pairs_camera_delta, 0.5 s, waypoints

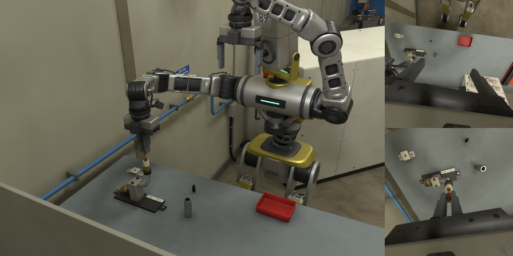R -162 70 1131, 4 89 46, 88 19 -44, 11. L 140 -183 998, 4 89 46, 82 24 -52, 110. Base. Camera 821, -4 -89 -46

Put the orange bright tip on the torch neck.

R: position x=+0 y=+15 z=+8 grip=-11 | L: position x=+0 y=+0 z=+0
